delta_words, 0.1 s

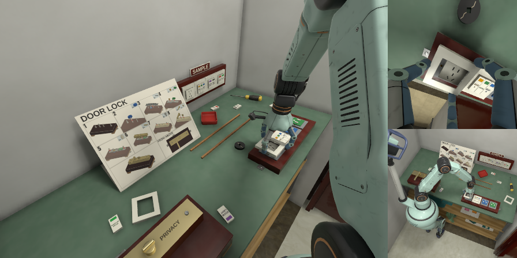R 277 474 514, 0 100 0, 74 0 68, 94, tips 0 -54 147, 49 27 147, -48 27 147. Base. Camera 547, -4 60 80, 100 6 0

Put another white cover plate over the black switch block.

R right 11 down 10 away 2 ccw 1 close 15t500505500i485496499m515496499 B500500500
